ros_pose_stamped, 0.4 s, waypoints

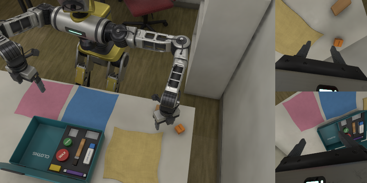R 458 -16 310, 0 0 -100, 0 100 0, 110. L 314 562 116, 3 1 -100, -72 70 -1, 67. Base. Camera 833 647 1132, -52 -22 -82, -39 92 0
right_pose: {position: {x: 0.4578, y: -0.0159, z: 0.3098}, orientation: {x: 0.000, y: -1.000, z: 0.000, w: 0.000}}
right_gripper: {position: 0.1100}
left_pose: {position: {x: 0.3141, y: 0.5624, z: 0.1161}, orientation: {x: -0.390, y: 0.921, z: 0.000, w: 0.016}}
left_gripper: {position: 0.0666}
base: {forward: 0.0000, left: 0.0000, turn_left: 0.000}

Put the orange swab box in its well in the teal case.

right_pose: {position: {x: 0.4580, y: -0.0159, z: 0.3101}, orientation: {x: 0.000, y: -1.000, z: 0.000, w: 0.000}}
left_pose: {position: {x: 0.2622, y: 0.6277, z: 0.0923}, orientation: {x: -0.436, y: 0.900, z: 0.000, w: 0.000}}
base: {forward: -0.0001, left: -0.0001, turn_left: 0.000}
